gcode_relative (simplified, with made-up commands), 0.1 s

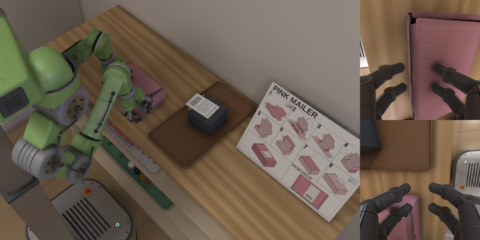R 365 -144 991, 28 0 -96, -96 2 -28, 27, tips 18 -21 146, 18 21 146, -18 21 147, -18 -21 146. L 421 54 955, 22 -5 -97, 98 -3 22, 44, tips 18 29 146, 18 -31 146, -18 -29 146, -18 28 146. Base. Camera -137 -885 2110, 42 44 -80, 72 -69 0

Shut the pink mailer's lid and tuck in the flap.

T1 G91 G1 X0.0 Y0.0 Z0.0 A0.0 B0.0 C0.0 S27.1
T2 G91 G1 X-0.4 Y-0.2 Z0.3 A-0.1 B0.8 C0.0 S60.7
T2 M100 (thumb) 0.0 1.2 0.2
T2 M100 (index) 0.0 1.2 0.5
T2 M100 (ring) 0.0 2.3 0.6
